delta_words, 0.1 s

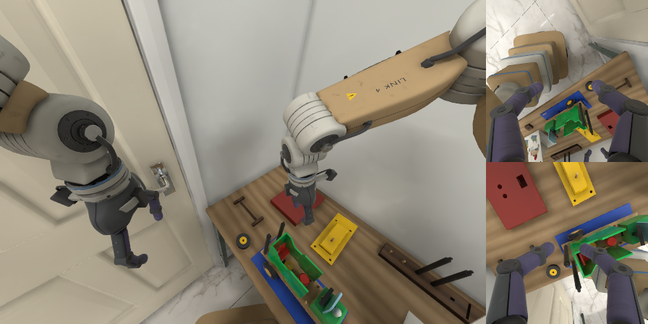R 167 418 261, 21 98 2, 19 -2 -98, 33, tips 0 -25 146, 0 25 147. L -182 316 145, 1 100 1, -4 -1 100, 65, tips 0 42 146, 0 -40 147. Base. Head -7 41. Camera 1412, 0 66 75, 100 0 0

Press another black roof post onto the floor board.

R right 47 down 17 away 22 tipaway 1 ccw 3 close 1i500500500 L right 0 tipaway 0 open 1t500500500i500500500 B500500500 E500500
